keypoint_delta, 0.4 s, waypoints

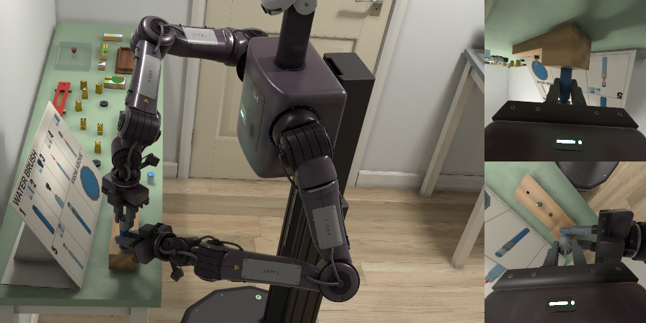R -148 1156 1253, 0 100 0, 82 0 -57, 24. L -147 1210 1252, -76 38 53, -57 0 -82, 21. Base. Camera 1298, 7 60 80, 99 -12 0

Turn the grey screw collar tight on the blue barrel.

R500501500488499509511500491 L500500500504500504497500494 B500500500
